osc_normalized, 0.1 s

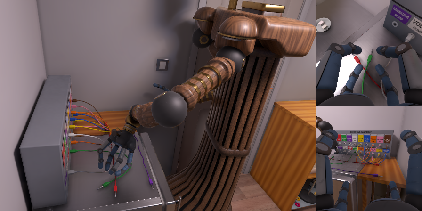R 318 -180 155, 88 45 17, 44 -59 -68, 195, tips 0 -110 179, 109 0 179, 0 109 179, -109 0 179. L 572 394 86, 40 60 -69, 86 2 51, 60, tips 0 40 179, 40 0 179, 0 -40 179, -40 0 179. Base. Camera 486 1170 810, -11 -88 -45, -99 7 10

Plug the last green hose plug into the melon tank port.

[0.000, 0.000, 0.000, 0.000, 0.000, 0.000, -1.00, 0.000, 0.000, 0.000, 0.000, 0.000, 0.000, 0.000, 0.000, 0.000, 0.000, 0.000, 0.000, 0.014, 0.018, -0.012, -0.003, 0.005, -0.060, 0.50, 0.000, 0.037, -0.006, 0.038, 0.000, -0.012, 0.000, -0.025, -0.012, -0.031, 0.000, -0.012, 0.000, 0.000, 0.000]
